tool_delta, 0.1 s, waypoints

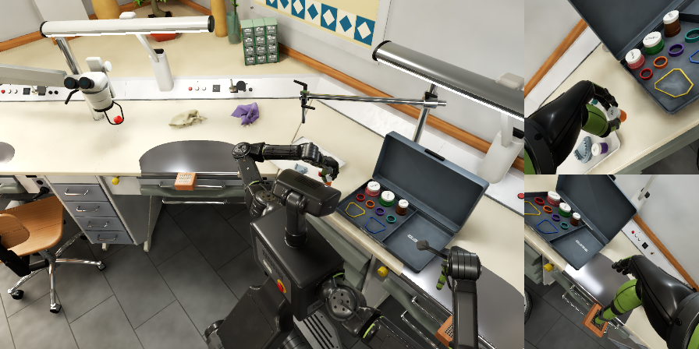R 494 988 527, 0 100 0, 63 0 78, 96, tips 15 -12 123, 21 106 124, 4 106 125, -13 107 122, -28 104 102. L 224 1133 1067, 0 100 -1, -84 -1 -54, 20, tips 15 -29 124, 24 -64 125, 6 -64 125, -10 -42 56, -22 -42 51. Base. Camera 1235, -4 71 70, 100 6 0

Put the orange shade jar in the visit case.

R500500500 L580468500500500496485t502482494i498510497m500509496r500500500l501500500 B500500500
